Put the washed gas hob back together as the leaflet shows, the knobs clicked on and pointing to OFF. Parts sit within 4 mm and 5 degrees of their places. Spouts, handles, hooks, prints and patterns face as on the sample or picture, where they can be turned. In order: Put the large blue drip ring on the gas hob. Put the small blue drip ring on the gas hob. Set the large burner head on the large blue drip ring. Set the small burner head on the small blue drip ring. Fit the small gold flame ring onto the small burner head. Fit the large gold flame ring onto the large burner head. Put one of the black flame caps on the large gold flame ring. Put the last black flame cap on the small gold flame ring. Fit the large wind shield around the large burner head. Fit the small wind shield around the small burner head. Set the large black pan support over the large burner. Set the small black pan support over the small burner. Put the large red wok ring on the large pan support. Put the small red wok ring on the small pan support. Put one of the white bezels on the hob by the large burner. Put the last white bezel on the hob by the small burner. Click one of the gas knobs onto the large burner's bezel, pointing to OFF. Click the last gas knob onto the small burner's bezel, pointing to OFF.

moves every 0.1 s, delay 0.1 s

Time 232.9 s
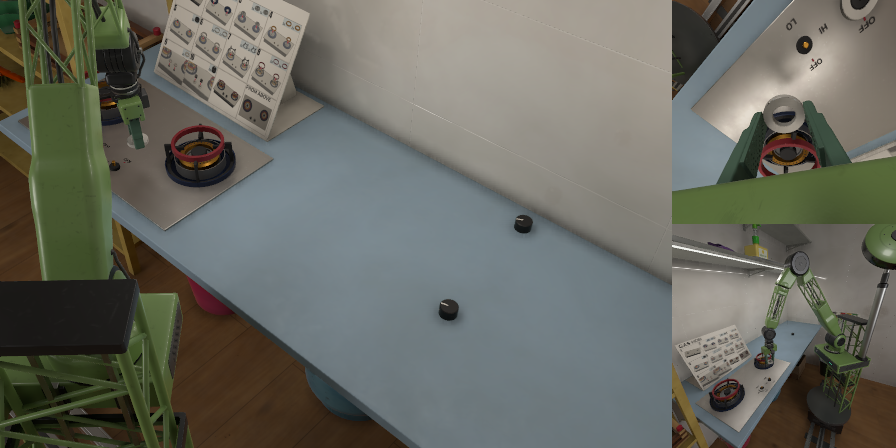C544 R377778604500600500458500591048e381610555

B506506516
B503503507
hold
hold
hold
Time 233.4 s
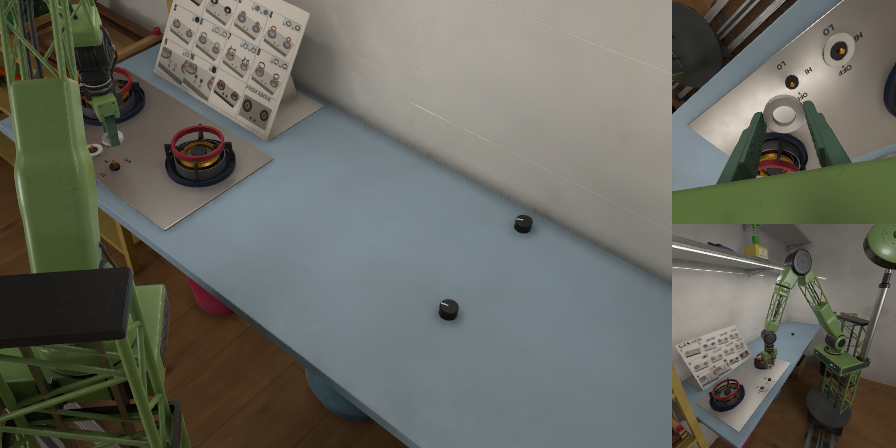C544 R365778605500600500453500588048e372610557

hold
hold
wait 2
R497506502
R494513504
R490526506
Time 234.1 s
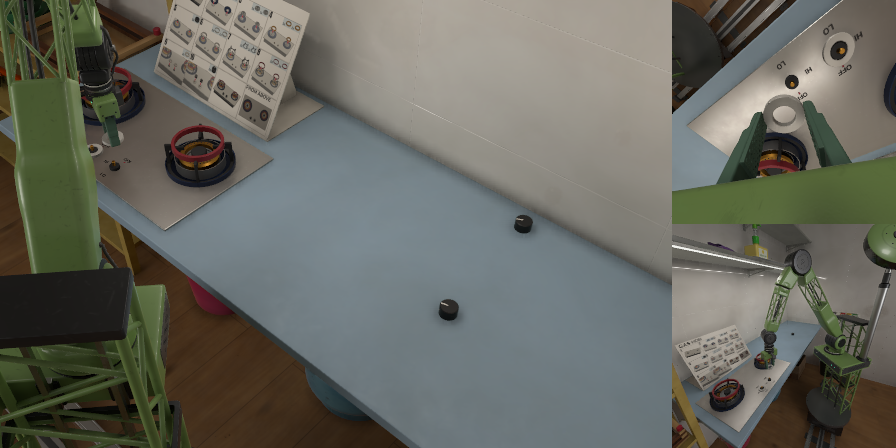C544 R365779606500600500453500588048e372611558

R489536506
R491539505
R496535502
R499526500
R500518500
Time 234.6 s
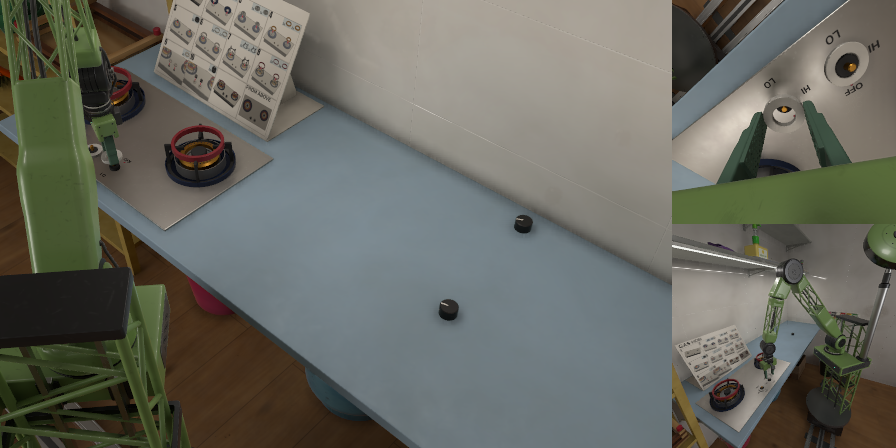C544 R360796608500600500453500588048e366623572

R500511500
R500509500
R500505500
hold
hold
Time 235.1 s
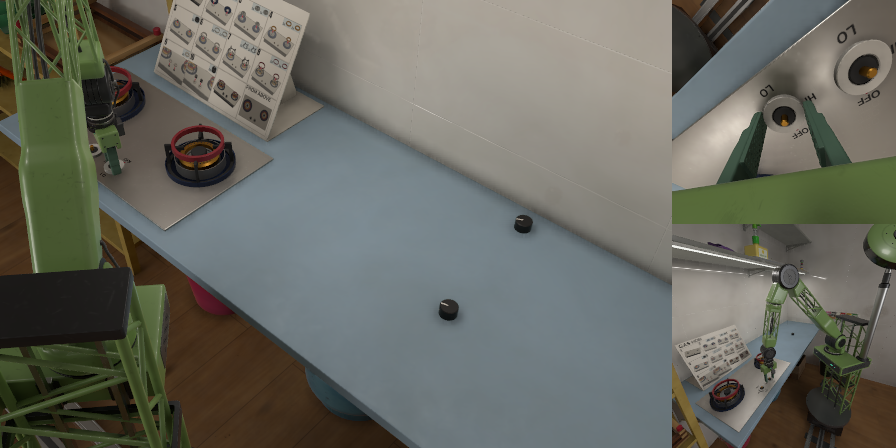C544 R360803608500600500453500588048e365628577

hold
hold
hold
R501501500
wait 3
R500501501500500500510
R500501501500500500507
hold
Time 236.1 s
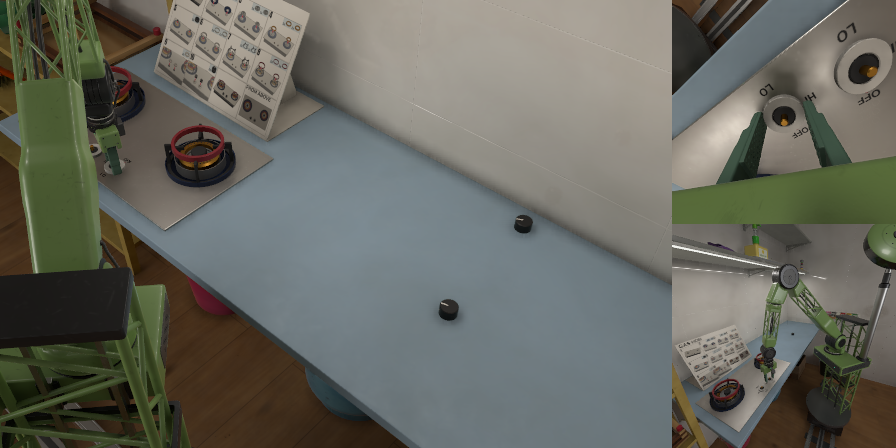C544 R360803608500600500453500588052e366628577

hold
R500496500
R500489500
R500477499
R501464499
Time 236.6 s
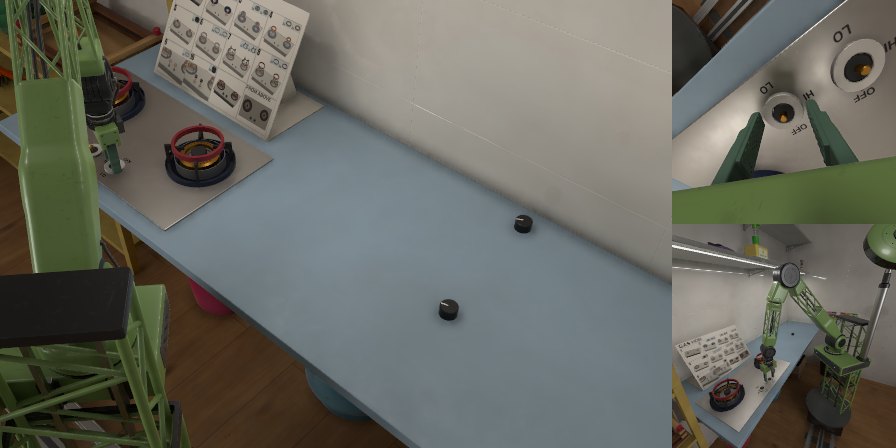C544 R360800608500600500453500588055e366627576

R507456499500505500500
R519456497500513500500
R533467494500522500500
R544483491499530500500
R551495491499535500500
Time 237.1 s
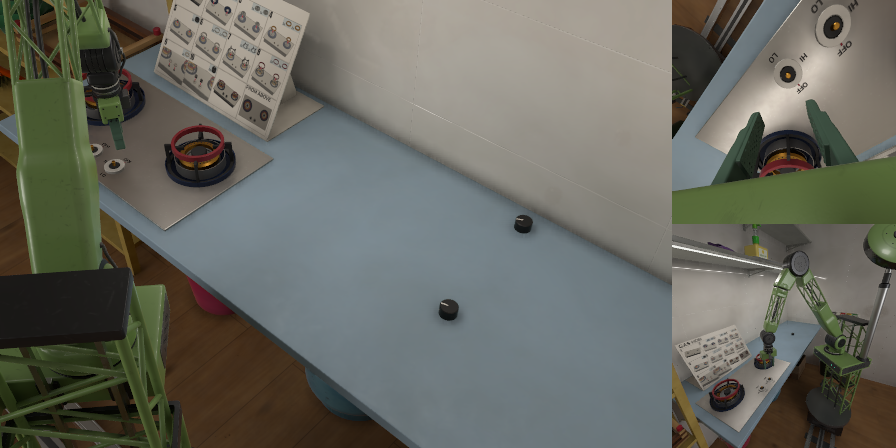C544 R371780606500600500476500597055e374612560

R553500491500536500500
R549500491500533500500
R542500492500528500500
R532500494500522499500
R521500496500514499500
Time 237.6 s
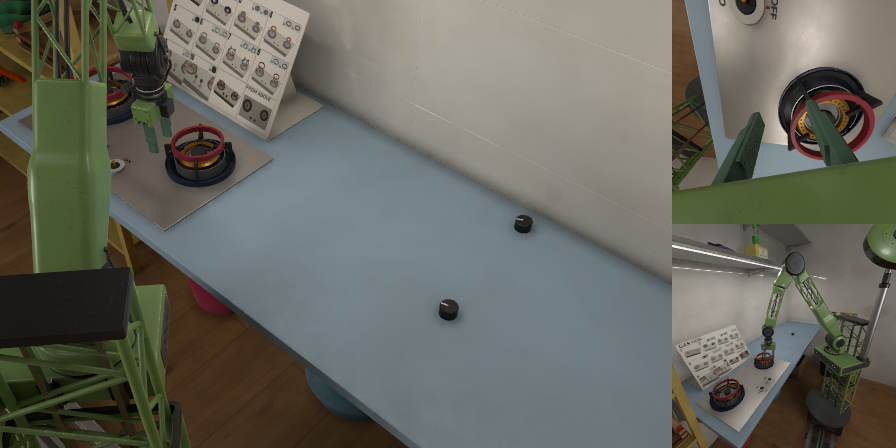C544 R398779601499600500539500592055e395609557

R511500498500507499500
R504501500500503500500
R500500500
hold
hold
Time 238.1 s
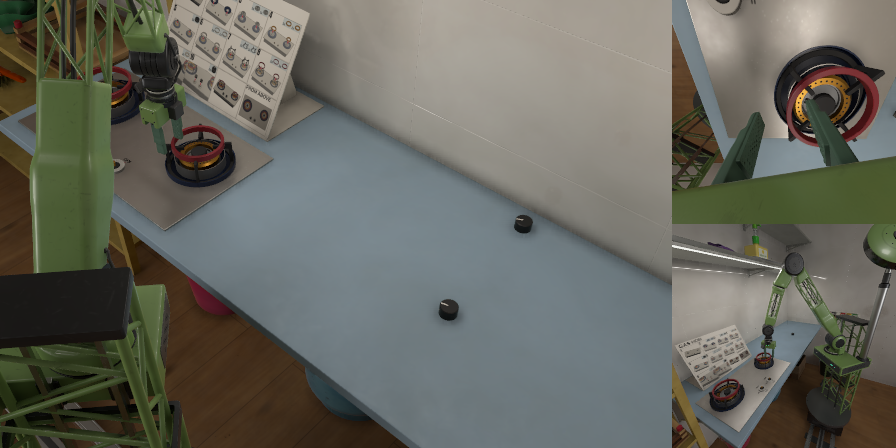C544 R401779601500600500545500589055e397609556

B499499498
B498498491
B496496481
B494494471
B491492461
B489490452
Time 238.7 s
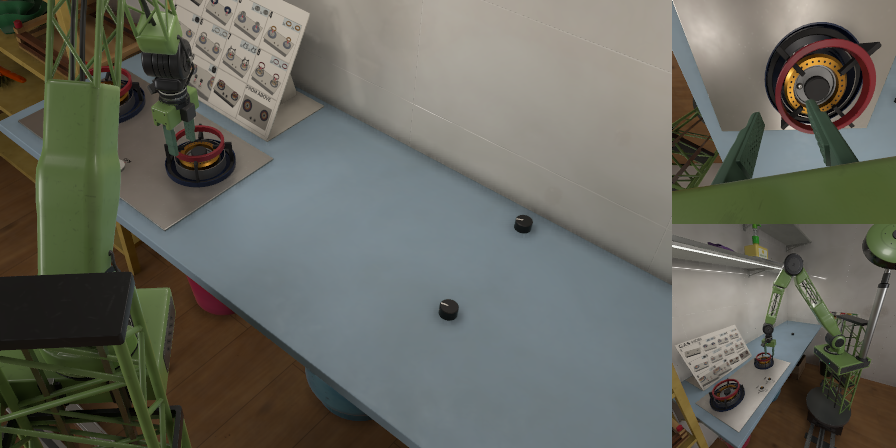C544 R411779599500600500550500587055e404609554

B488487445
B487484438
B487482432
B486481427
B486479423
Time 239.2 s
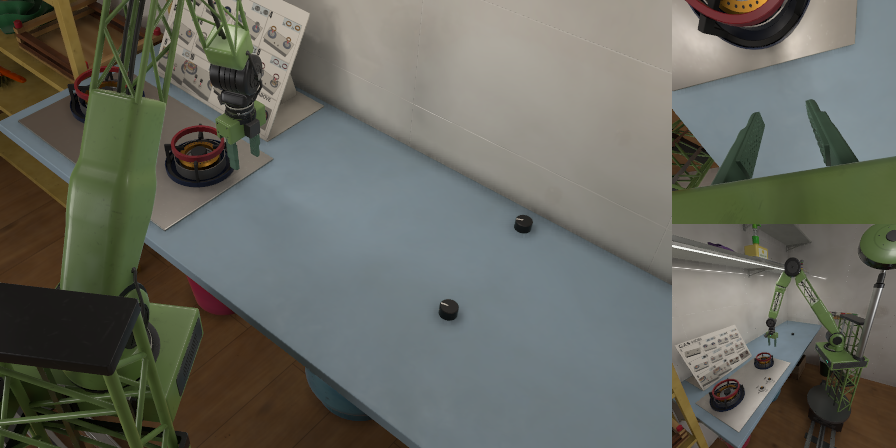C544 R452779584500600500567500574055e436609542

B488477421
B489476420
B490475420
B492475422
B493476425
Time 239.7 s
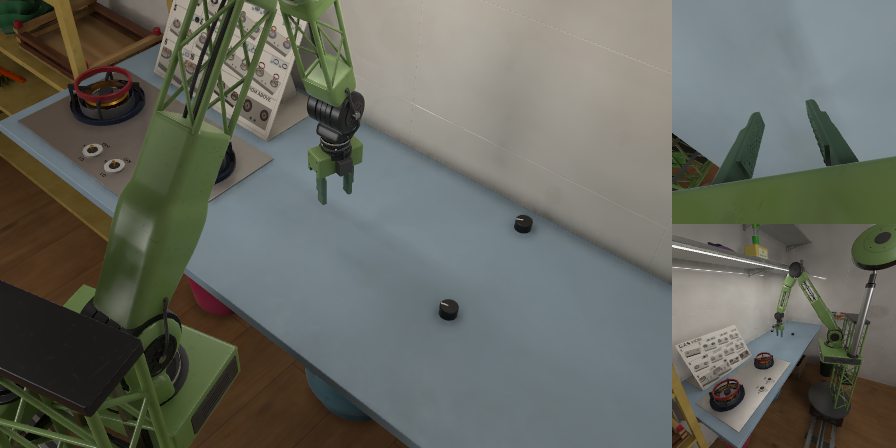C544 R505779551500600500586500551055e477609516

B495477429
B498479434
B498481440
B499483447
B500486455
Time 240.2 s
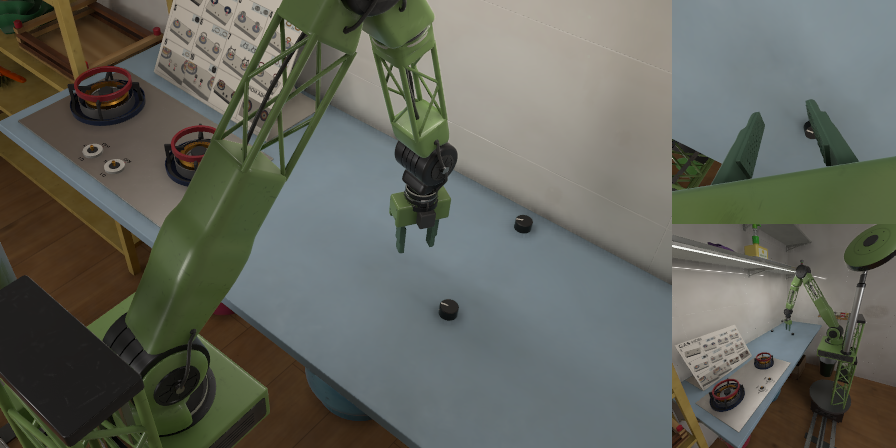C544 R544779513500600501596500526055e508609486

B500489464
B501493474
B501496484
hold
hold
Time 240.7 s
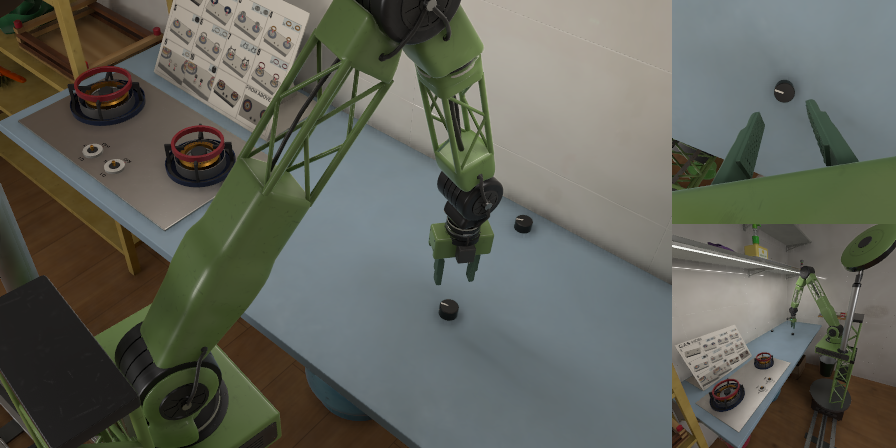C544 R559779493500600501599500514055e520609471

hold
hold
hold
R500506501
R499513501
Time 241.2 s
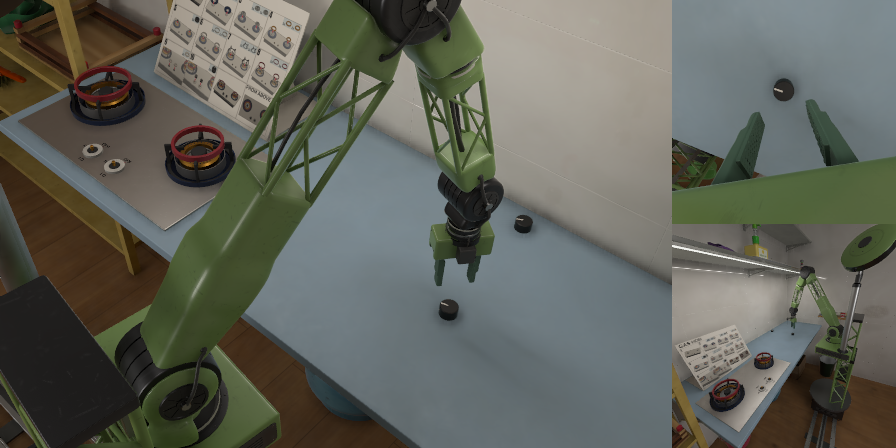C544 R559779493500600500599500514055e520609471

R499525501
R499534501
R499538502
R499536501
R500527500
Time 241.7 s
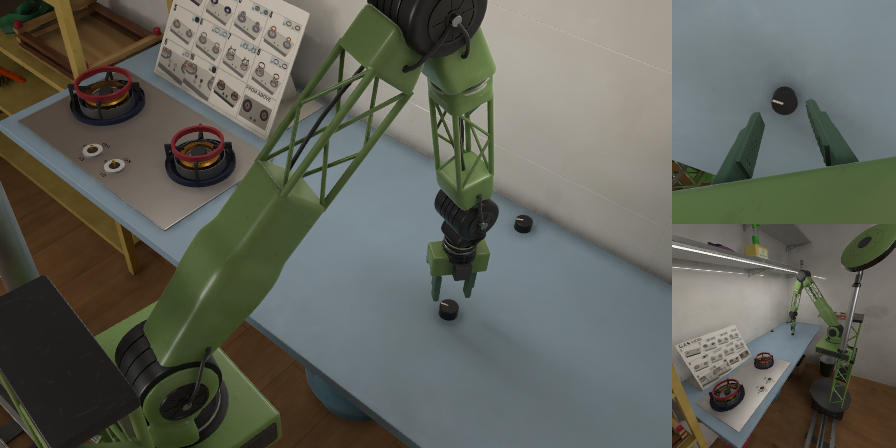C544 R559795494500600500599500514055e534622479

R501518500
R500511500
R499509501500500500460
R500506501500500500460
R500501499500500500460
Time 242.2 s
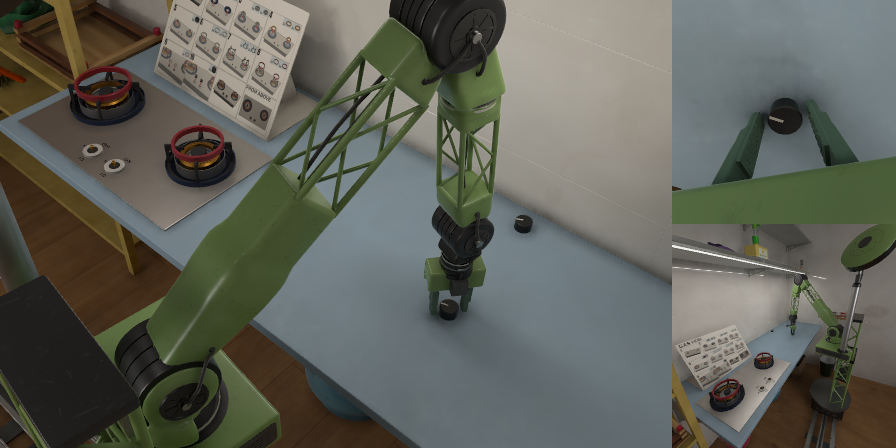C544 R559804494500600500599500514052e538627482

R500499499500500500460
hold
R500500500
hold
hold
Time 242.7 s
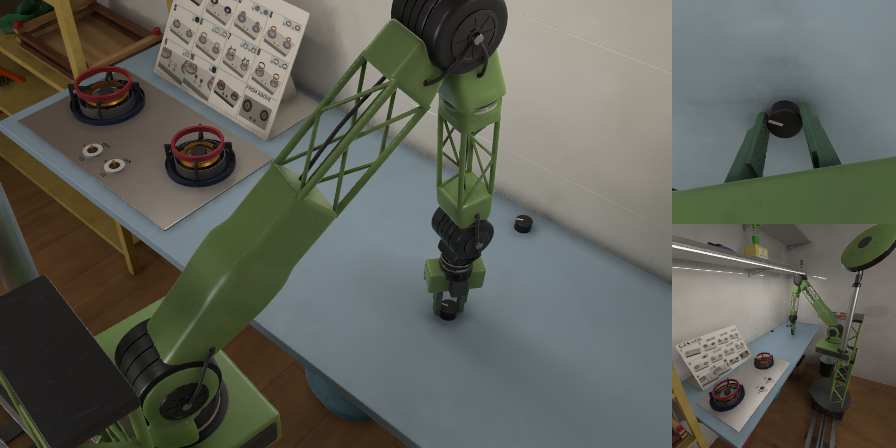C544 R559804494500600500599500514038e538627482

hold
hold
R499500501
hold
hold
hold
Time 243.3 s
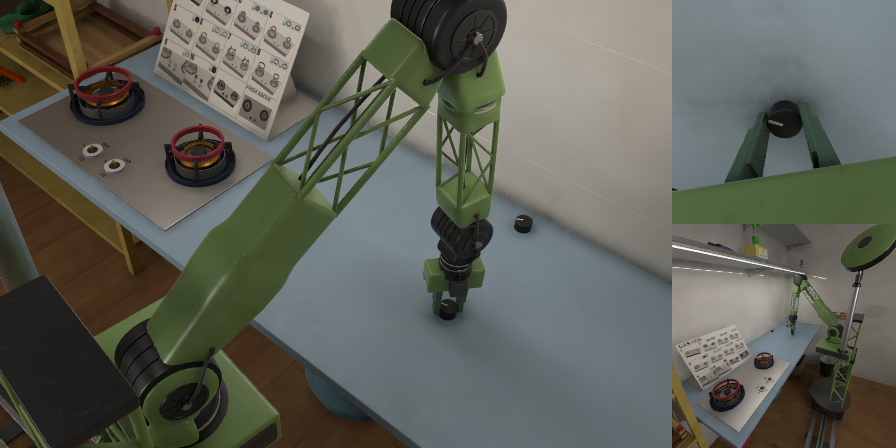C544 R558804494500600500599500514038e538627482

R500493500
R500483500
R500469500
R500459500500499500500
R496452503500493500500
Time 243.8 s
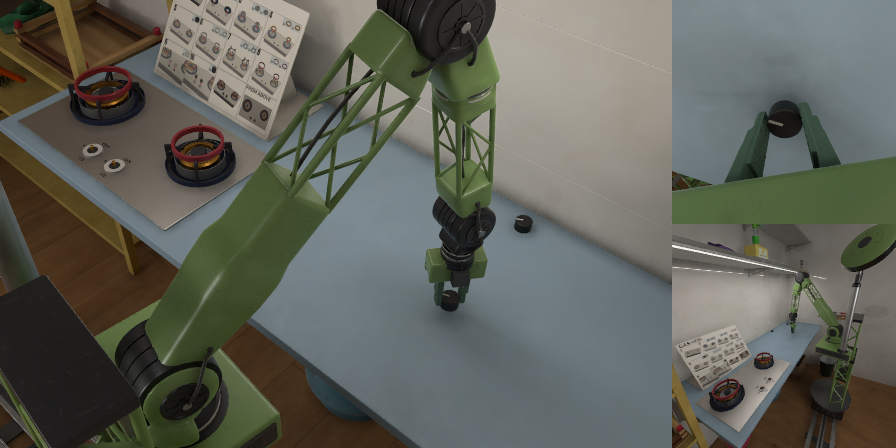C544 R558792494500600500599500515038e529618477

R492454507500485500500
R488469511499475500500
R485486514500468500500
R483496517500465501500
R482499516500464500500
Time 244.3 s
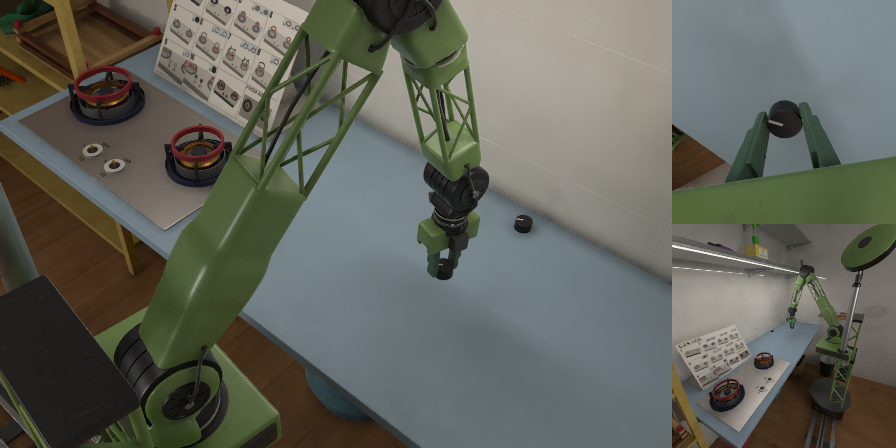C544 R553778499500600500584500554038e516608474

R482500516500464500500
R482500517500464500500
R482500517500464500500
R482500516500464500500
R482500515500464501500
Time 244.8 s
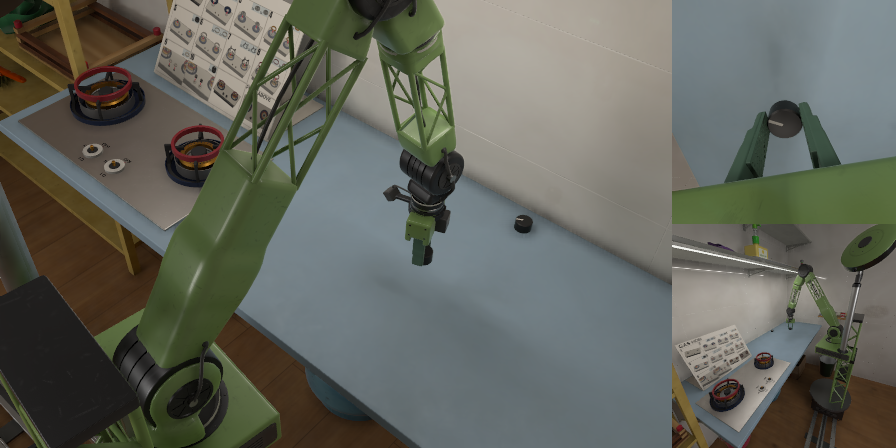C544 R543778508501600500531500595038e509607481

R482500516500464501500
R483500516501464500500
R482500516501464500500
R482500516500464500500
R482500517500464500500
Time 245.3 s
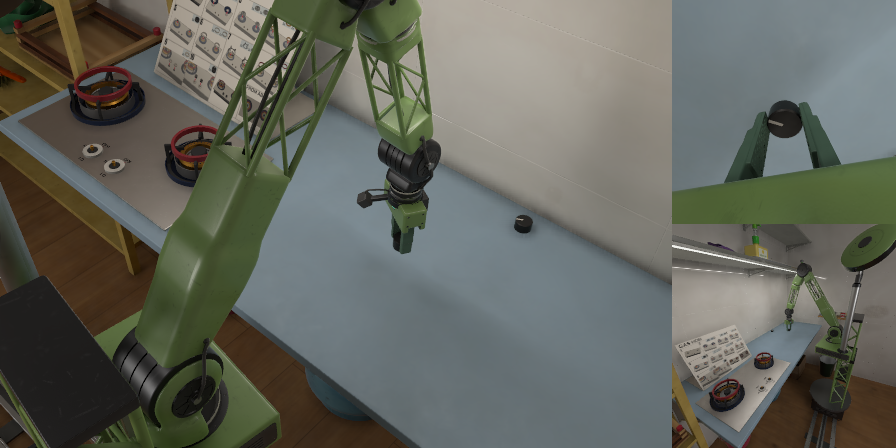C544 R533778517500600500464500593038e503606487

R483500517500464500500
R483499516500464500500
R482500516500464500500
R482500516500465500500
R482500516500465501500
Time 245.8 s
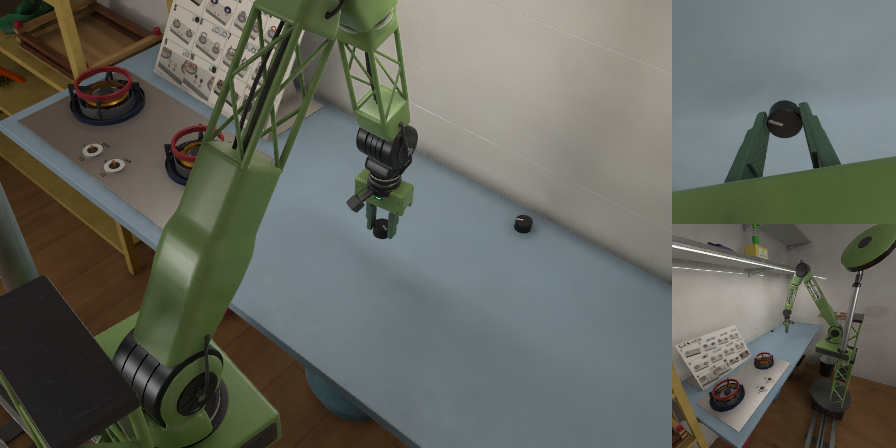C544 R523777526500600500413500549038e496606494

R482500517500464501500
R483500516500464500500
R482500516500464500500
R482500516501464500500
R483500516501465500500
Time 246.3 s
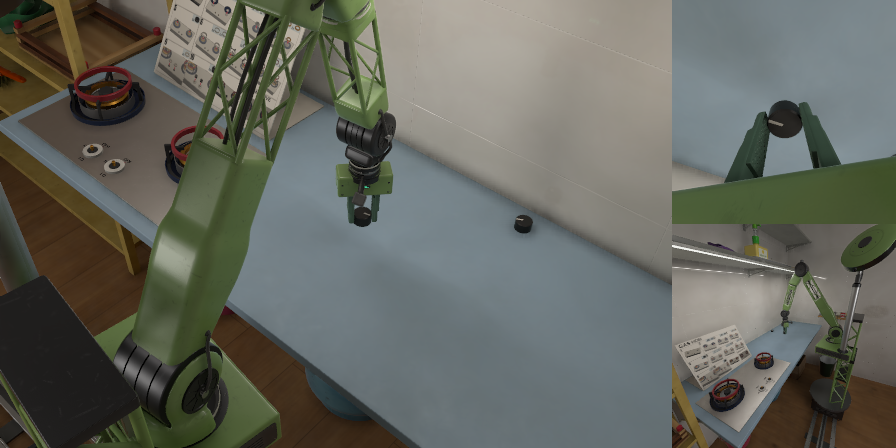C544 R513778535500600500401500483038e489607500

R484500514500468500500
R486500512500472500500
R489500510500478500500
R493499507500485500500
R496500504500492500500
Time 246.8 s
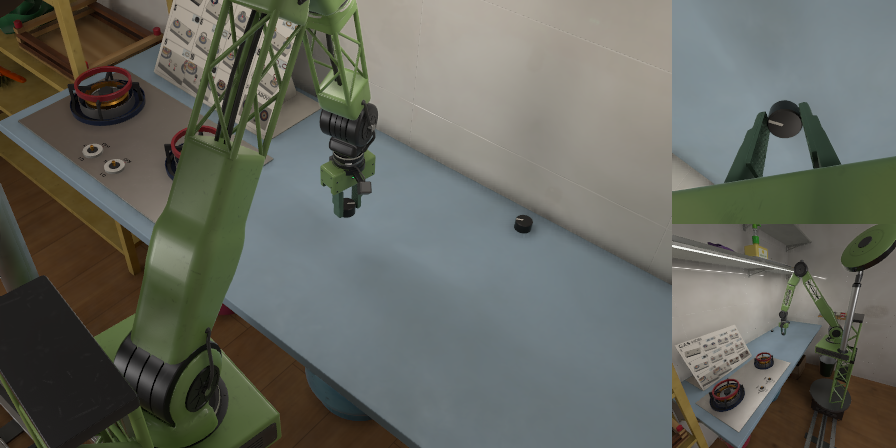C544 R506778542500600500423500436038e484607504

hold
hold
hold
B500502503
B499509511
B497519524
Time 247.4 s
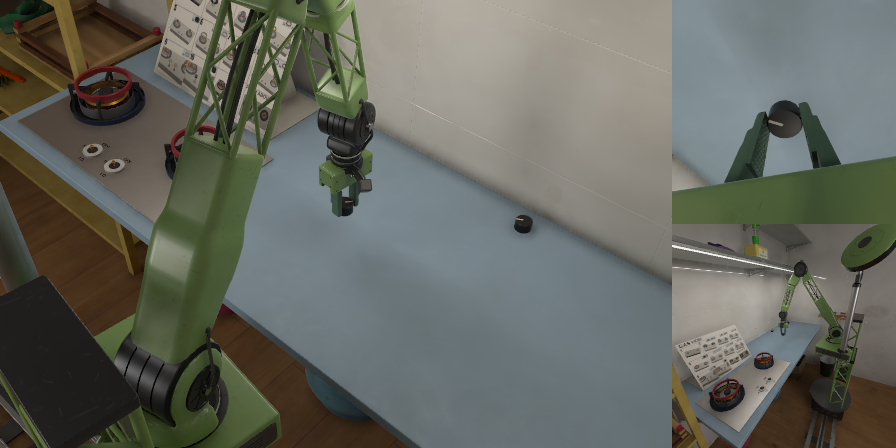C544 R505778543500600500426500433038e482607505

B496529536
B497538547
B497545557
B498552565
B502558570
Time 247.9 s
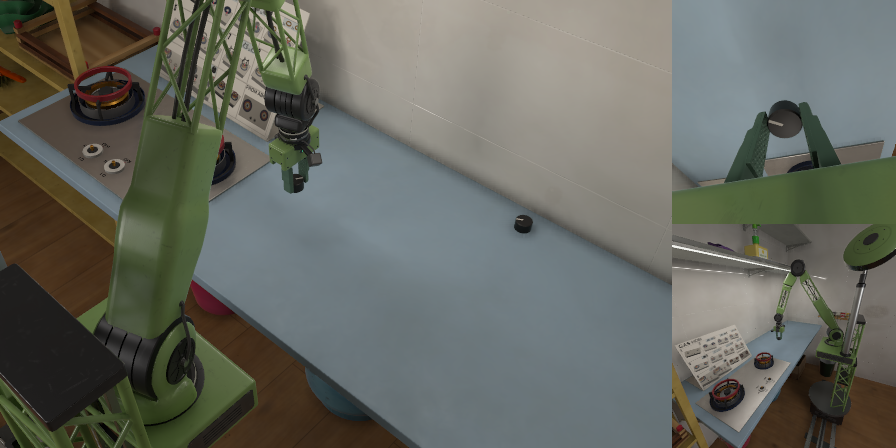C544 R472778565500600500437500423038e455607524

B505561574
B507562576
B511561576
B515558573
B517553568
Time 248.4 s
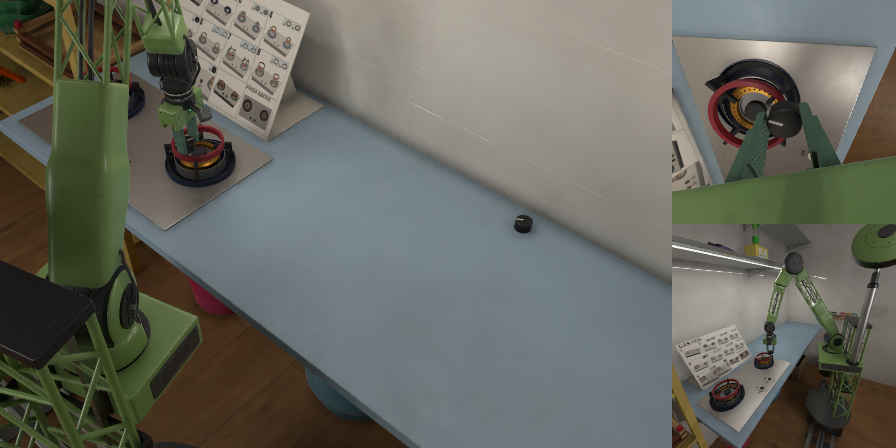C544 R406777599500600500461500408038e401607556

B517547562
B516539554
B515531543
B512522532
B508513520
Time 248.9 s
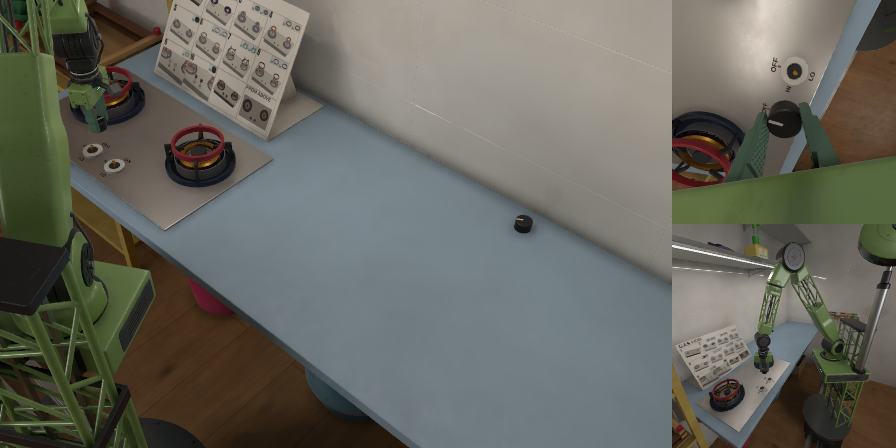C544 R352778617500600500482500402038e357607574

B503505509
hold
hold
hold
hold
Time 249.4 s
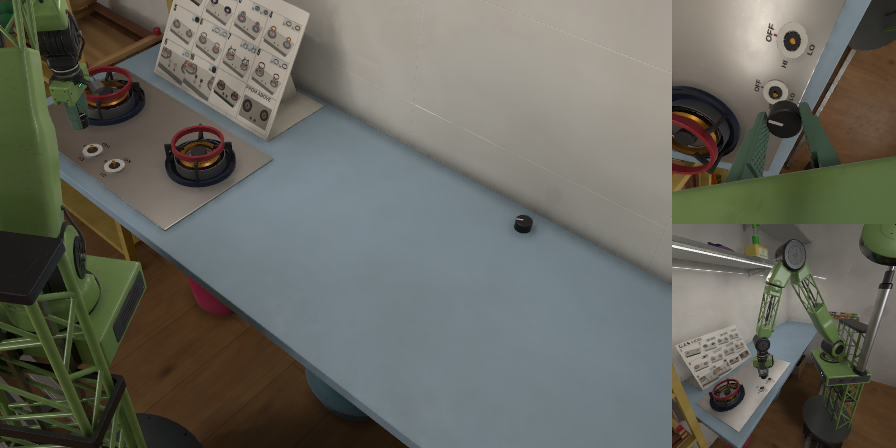C544 R343777619500600500486500401038e350607576

hold
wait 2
R500505502
R501513506
R502525510
R502534511
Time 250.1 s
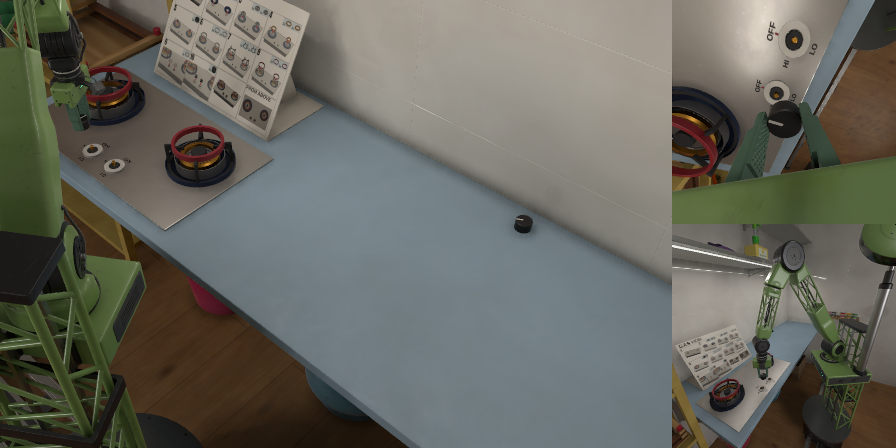C544 R343780621500600500486500401038e349609579

R501536509
R501532504
R500523501
R500515500
R500510500
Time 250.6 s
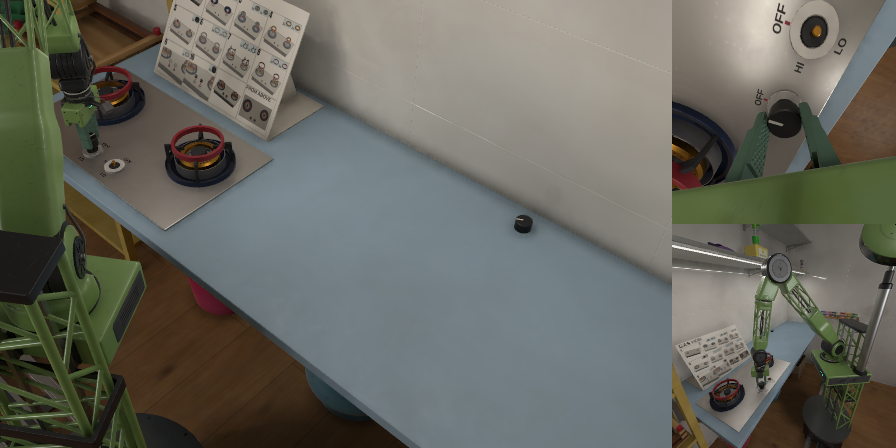C544 R344797624500600500486500401038e348622595

R500510500
R500507500
R500505500
R500506500
R500508500
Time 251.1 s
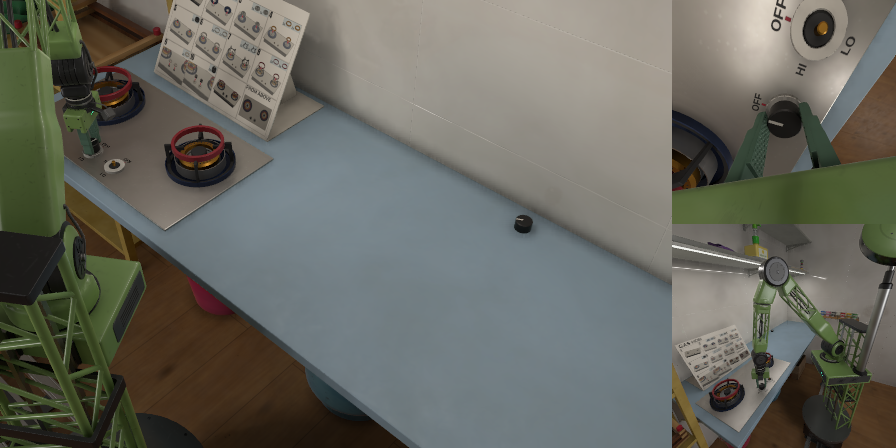C544 R344800624500600500486500401038e348625598

R500510500
R500512501
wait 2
R500509500
R500506500
R500502500
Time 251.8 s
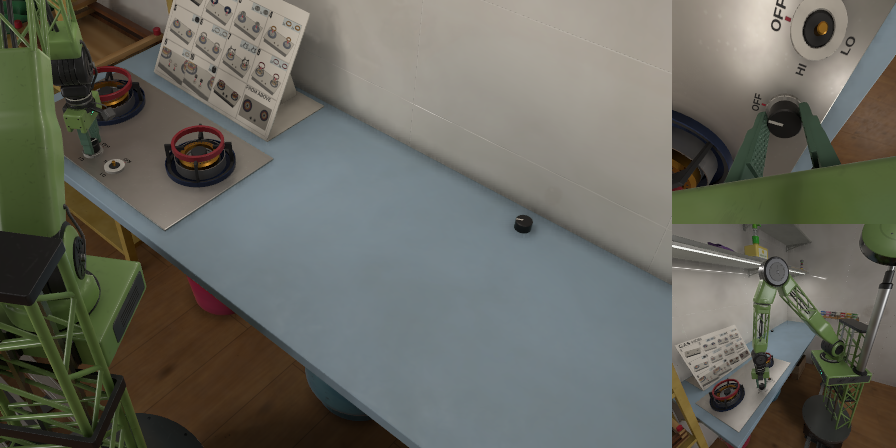C544 R344800624500600500486500401038e348625598

R500499500
hold
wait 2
R500499500500500500510
R500499500500500500508
hold
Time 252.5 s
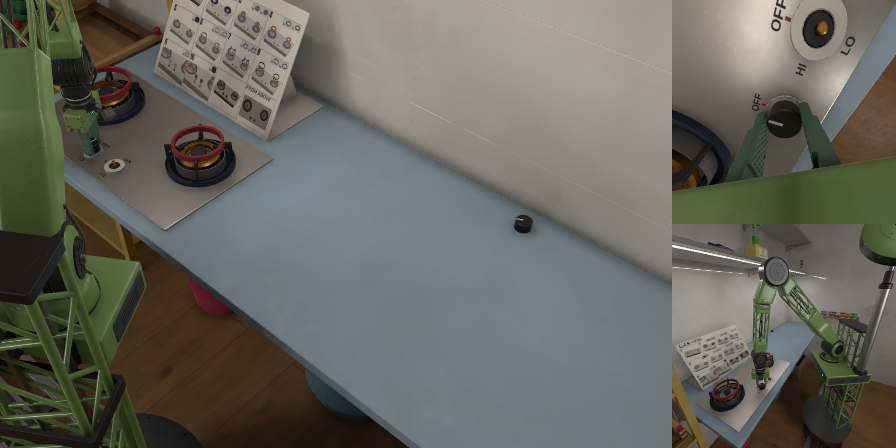C544 R344800624500600500486500401041e348624598

hold
R500497500
R500491500
R500481500
R500469500
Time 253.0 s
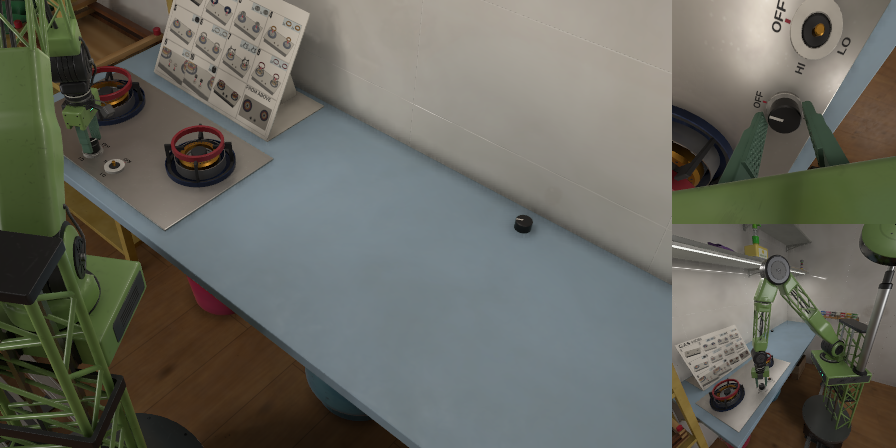C544 R344797624500600500486500401046e348623596

R507462501500504500508
R519462504500512500500
R531471507499520500500
R541485509499527500500
R542496510500528500500
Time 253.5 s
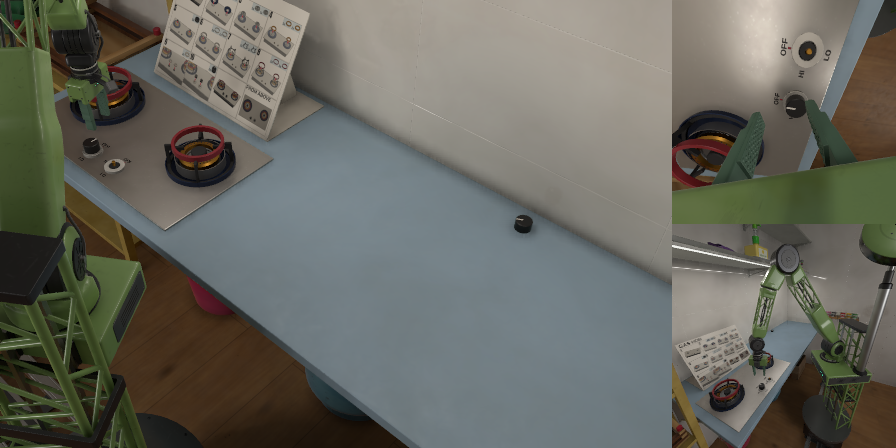C544 R354780626500600500464500407054e355610581

R537500509500525500500
R527500506500518500500
R518500504500512499500
R509500502500506499500
R503500501
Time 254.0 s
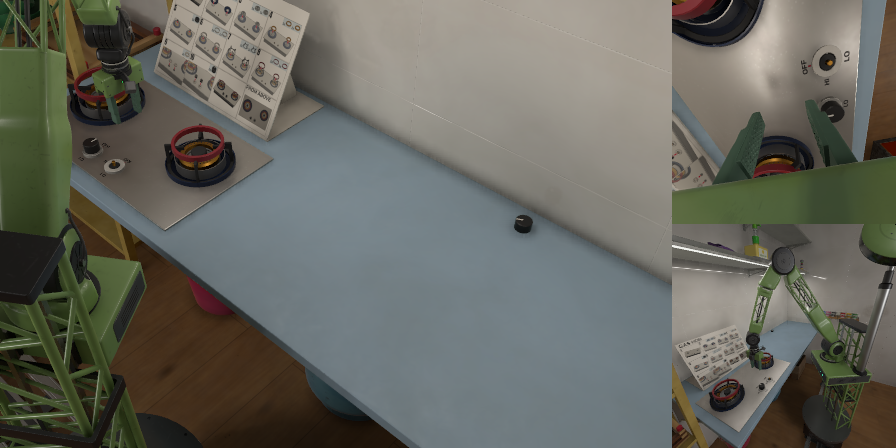C544 R369779630500600500433500425054e367611582

hold
R500500500500500500500
hold
hold
hold
hold
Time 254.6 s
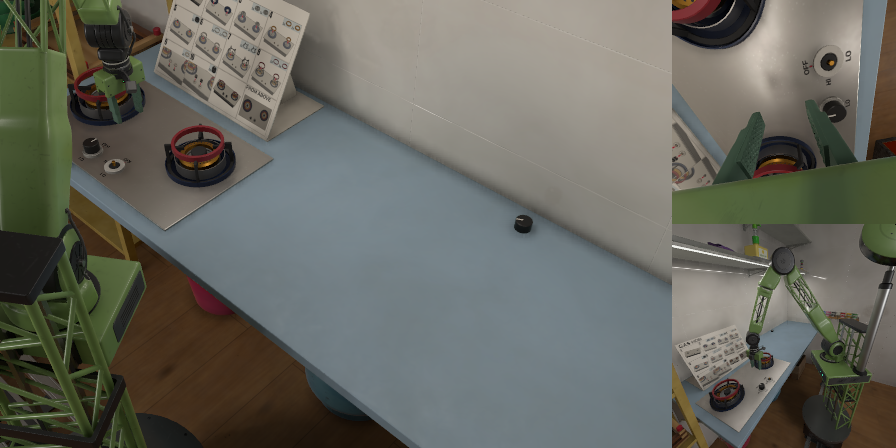C544 R370779630500600500433500426054e368611582

R501500500
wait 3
B499498497
B497495490
B493489480
B490483469
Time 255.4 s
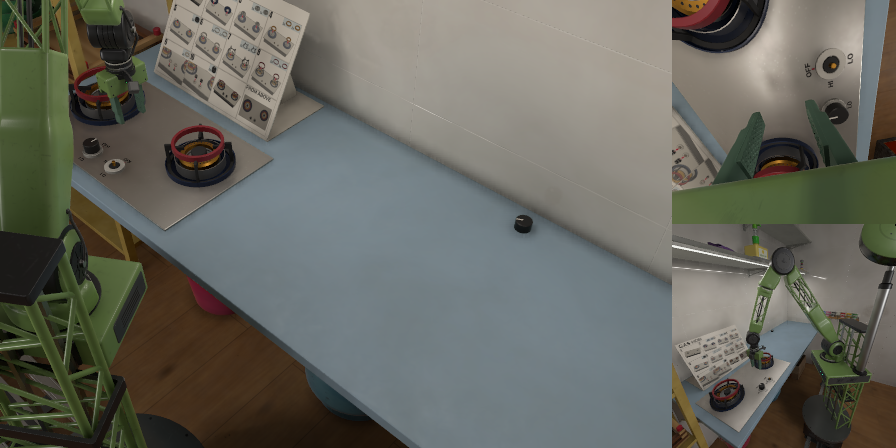C544 R373779629500600500432500427054e370611581

B487477459
B484472449
B482467441
B482461435
B483457430
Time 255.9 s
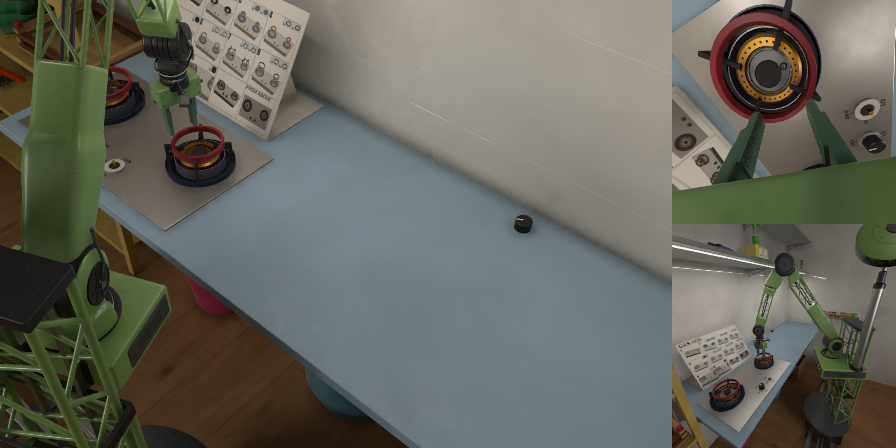C544 R411779615500600500421500439054e401611568

B484453425
B486450422
B489448421
B492448422
B495450424
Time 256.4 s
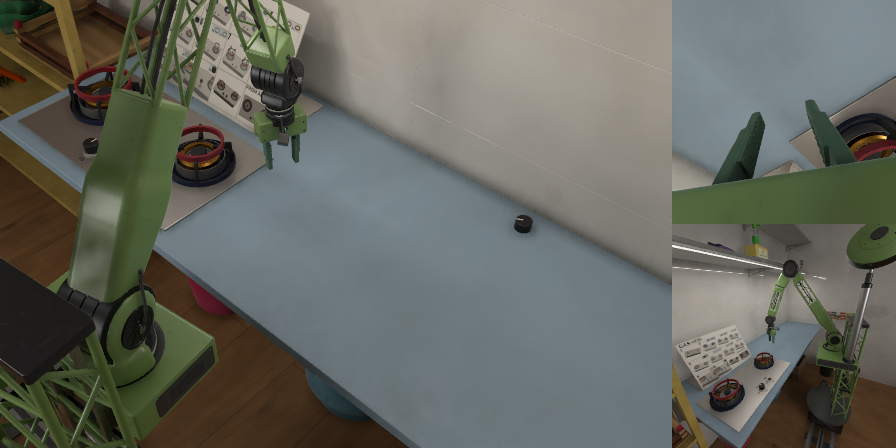C544 R476779579500600500407500464054e453611538

B498452428
B501456432
B503460438
B504466446
B505472455
